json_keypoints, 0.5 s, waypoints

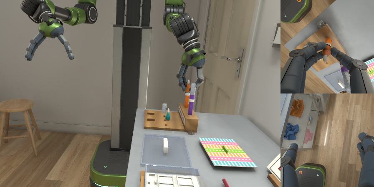R 581 -285 223, 54 13 -83, 19 -98 -3, 126, tips 0 -75 146, 12 74 147, -12 74 147. L 582 244 131, -6 -3 -100, 69 72 -6, 8, tips 0 14 145, 12 -11 147, -12 -11 146. Base. Camera 1399 35 330, -96 3 -28, 1 100 6
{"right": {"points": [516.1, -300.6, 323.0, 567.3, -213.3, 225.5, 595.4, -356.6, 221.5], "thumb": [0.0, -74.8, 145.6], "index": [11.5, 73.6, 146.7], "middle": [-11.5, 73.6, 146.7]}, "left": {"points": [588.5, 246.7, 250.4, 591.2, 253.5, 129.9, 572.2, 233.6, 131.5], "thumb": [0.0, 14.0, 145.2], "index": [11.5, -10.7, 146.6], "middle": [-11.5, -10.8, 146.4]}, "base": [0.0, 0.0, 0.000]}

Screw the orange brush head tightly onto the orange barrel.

{"right": {"points": [516.3, -300.3, 322.9, 567.4, -213.1, 225.3, 595.5, -356.4, 221.4]}, "left": {"points": [588.2, 243.9, 250.8, 592.8, 246.5, 130.5, 573.3, 242.2, 131.3], "thumb": [0.0, 6.0, 142.2], "index": [11.5, -3.6, 144.0], "middle": [-11.5, -5.5, 144.1]}, "base": [-0.1, -0.2, 0.000]}
